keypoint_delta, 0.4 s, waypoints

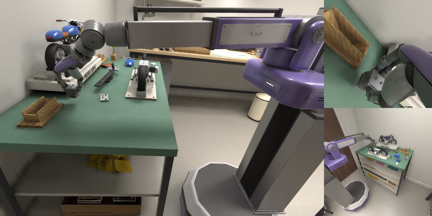R -312 271 588, 0 97 25, -100 0 2, 29, tips 15 23 122, 24 67 123, 6 68 123, -8 28 67, -16 31 58. Base. Camera 1201, 5 48 88, 99 -11 0

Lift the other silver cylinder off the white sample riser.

R542518472484500500514499501t502516496i499491498m500493498r500500497l501500500 B501500500
